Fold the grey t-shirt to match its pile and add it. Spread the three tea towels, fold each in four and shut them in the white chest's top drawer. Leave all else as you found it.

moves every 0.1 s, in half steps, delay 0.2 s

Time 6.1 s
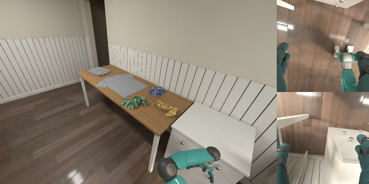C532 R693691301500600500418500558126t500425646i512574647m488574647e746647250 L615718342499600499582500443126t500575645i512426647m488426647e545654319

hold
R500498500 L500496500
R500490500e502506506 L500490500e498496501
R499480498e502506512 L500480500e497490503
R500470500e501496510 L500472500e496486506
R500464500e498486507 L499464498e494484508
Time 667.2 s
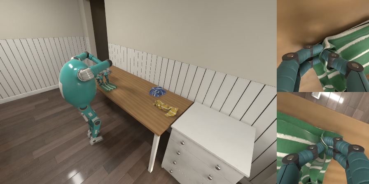C532 R366712632492599508408490537000t500495643i512508645m488509646e417614583 L388712658519596481538475411000t500505643i512492645m488492645e311620682

R537498482 L542498478500506500500e544502496 B495512513
R533500483500504500500 L539500480 B496511512
R530500486500504500500e518488488 L531502482500504500500 B496509511
R524500489498504498500 L528498487 B497508509
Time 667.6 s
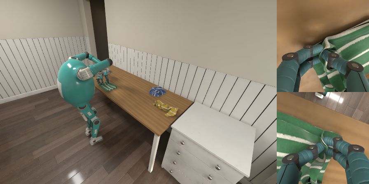C532 R366712632492599508408489537000t500495643i512508645m488509646e418612585 L387712658519596481539475411000t500505643i512492645m488492645e311622683

R521500490 L522498488 B497507507
R515502491500502500500 L517502491500502500500 B498505505
R509500494 L511502494 B499503504
R506498497
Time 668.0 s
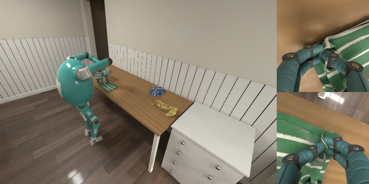C532 R366712632492599507408490537000t500495643i512508645m488509646e417611586 L387712658519596481539475411000t500505643i512492645m488492645e310623683

L502500500
hold
hold
L500500500
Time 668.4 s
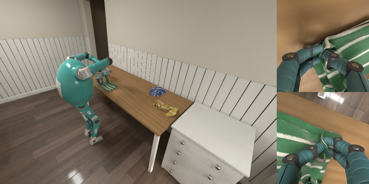C532 R366711632492599507408490537000t500495643i512508645m488509646e417610586 L387712658519596481539475411000t500505643i512492645m488492645e310623683

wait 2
R500500500495502495500 L500498500498498498500
R500498502492504489500 L500498502495498497500
R498498502487506484500 L498500502493496495500
R496502501483508481500 L500502502491494493500
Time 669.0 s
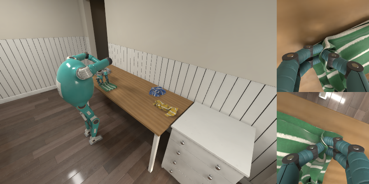C532 R366711632496600504408495538000t500495643i512508645m488509646e415610588 L387711658521596480539473412000t500505643i512492645m488492645e309623684

R496502503480508477500 L500502502489492492500
R496502503480508477500 L500502502489492492500
R496502503480508477500 L500502502489494492500
R498504500480508477500 L500502502489494494500
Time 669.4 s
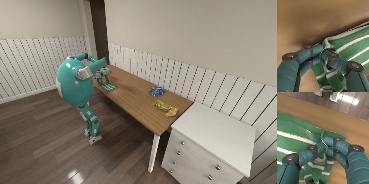C532 R366712632510599492410512543000t500495643i512508645m488509646e407611592 L387712658526593474542465416000t500505643i512492645m488492645e306625684

R496504501482508477500 L500504502489494494500
R496504503482508477500 L498504502489494492500
R496504503480508477500 L498502502489492492500
R498504500480508479500e430540507 L498502502489492494500
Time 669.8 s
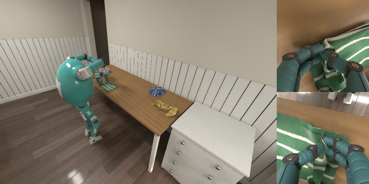C532 R366712632526594477417534545000t500495643i512508645m488509646e394617596 L388712658532589468543456421000t500505643i512492645m488492645e302627684

R498504500485506484500 L500502502493494495500
R498502502492502489500 L500502502495498497500
hold
R500500500500500498500
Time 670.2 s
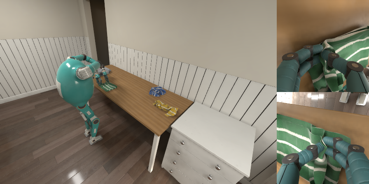C532 R366713632537586464425550543000t500495643i512508645m488508646e380625598 L388712659538585464545449427000t500505643i512492645m488492645e298630684

hold
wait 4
L500502498
hold
hold
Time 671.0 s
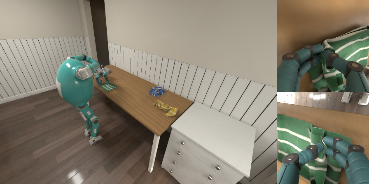C532 R366713632538585464426552543000t500495643i512508645m488508646e378626598 L388713658538585463545448427000t500505643i512492645m488492645e298630684

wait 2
Rt500505498i500495498m500494497 L500500502500498500500t500493497i500506498m500506498
R500500500500502502500i500496499m500494498 Lt500499499i500502499m500502499
R498500502502502502500t500501500i500498500m500497499 L498500502502498502500t500506502i500497501m500497501
R496500503502502502500t500495502i500503501m500502500 L496500503503498504500t500509502i500494501m500494501
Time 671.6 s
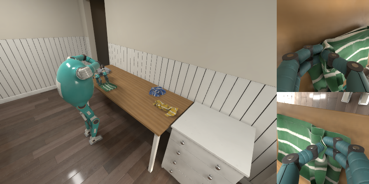C532 R366713632538585464426551543000t500495643i512508645m488508646e378626598 L388713659538585463545448427000t500506643i512492646m488492645e298630684

R496500503503502504500t500489502i500507501m500507500 L496500503503498506500t500512502i500491501m500491501
R496500503505502503500t500491502i500506501m500505501 L495500505t500506501i500495501m500495501
R497500505505500503500t500489501i500508501m500508501 L497498505503500504500t500506500i500494500m500494500
R497500505505500503500t500495500i500504500m500504500 L496498503503498504500m500496500
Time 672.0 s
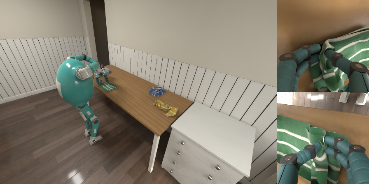C532 R365713633536587465426549545007t500488645i512512646m488512646e379626598 L387713659536587465548451427013t500516645i512486646m488486646e298629684

R496500503t500493500i500507500m500507500 L498500502503498504500t500506500i500494500m500494500
R496500503502502502500t500497500i500504500m500504500 L497500505503498504500t500504500i500496500
R496500503503502504500t500494500i500507500m500507500 L496500503503498504500t500506500i500494500m500494500
R496500503505502503500t500496500i500504500m500504500 L496500503503498504500t500504500i500496500m500496500
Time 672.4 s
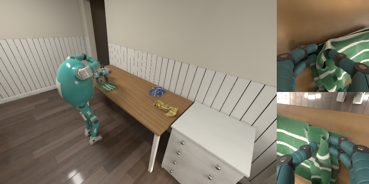C532 R364713634534588467425547547023t500479645i512519647m488519646e380625598 L386713660534588467550454427023t500521645i512481647m488481646e299628684

Rt500495500i500505500m500505500 L496500503503500504500t500504500i500495500m500495500
R498500502502500502500 Lm500497500
L500500500500500502500
hold
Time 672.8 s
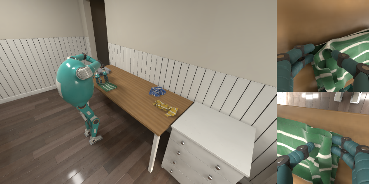C532 R363713634532590469425544549034t500474645i512525647m488525647e381624598 L385713661532590469551456426035t500526645i512475647m488475647e299627684

hold
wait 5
R496502503503502504500 L496500503503498504500
R495502505507504505500 L494502503505498507500
R495500509511504508500 L492502503508496509500
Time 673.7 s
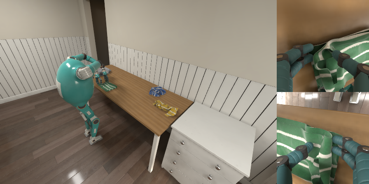C532 R363713634531590469424543549036t500473645i512526647m488526647e382624598 L385713661531590470552457426036t500527645i512474647m488474647e300627684

R494500511514504510500 L490502504510496513500
R490500514514506512500 L487500508512494514500
R488502514514506514500 L487500510513494516500
R488502514516506514500e524482498 L485502510513494516500
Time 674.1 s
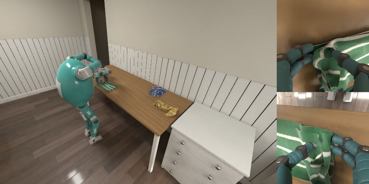C532 R361713636524594476424534555036t500473645i512526647m488526647e386621597 L383713662525594477557466425036t500527645i512474647m488474647e302624684

R488500514516506514500e522482496 L487502510511494516500
R486500514514506512500e516490497 L485502510510494515500
R484500517511506508500 L488498514510494511500
R482504517507506507500 L482504515506494509500
